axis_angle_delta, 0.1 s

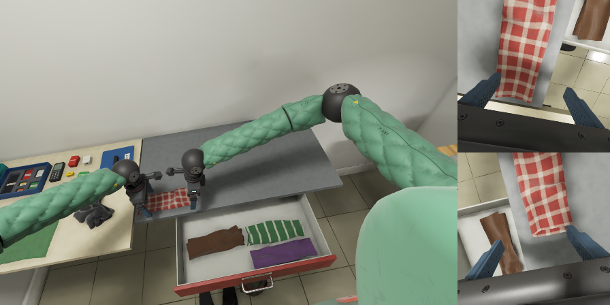R 676 211 828, 2 22 -97, 99 -12 0, 103. L 697 382 829, -1 -5 -100, -99 12 0, 103. Base. Camera 145 148 1645, 64 -13 -75, -28 -96 -7

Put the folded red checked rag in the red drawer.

right position: 1.5 1.3 -0.6; rotation: 0.31 -0.74 -0.59 0.2
left position: 1.5 1.2 -0.6; rotation: 0.65 -0.76 -0.09 0.1
